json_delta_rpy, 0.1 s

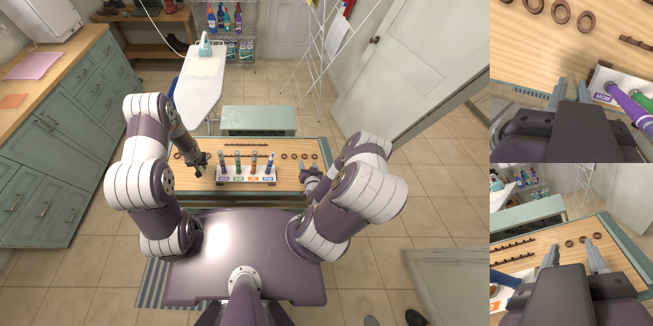R 404 -308 162, 92 -13 -38, -15 -99 -1, 52. L 414 227 117, 15 2 -99, 12 -99 0, 25. Base. Head 0 60. Camera 10 0 864, 50 0 -87, 0 -100 0

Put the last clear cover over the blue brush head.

{"left": {"position": {"x": 0.0, "y": -5.0, "z": 22.2}, "grip": 0.21}}
